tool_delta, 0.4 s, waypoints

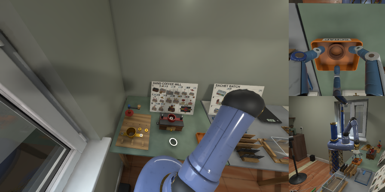R 480 732 322, 0 100 0, -82 0 58, 70, tips 0 -44 146, 37 22 147, -36 22 146. Base. Head 0 42. Camera 784, 0 67 74, 100 0 0

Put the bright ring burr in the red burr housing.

R534550448500500500507t500497500i504502500m496502500 B500500500 E500499
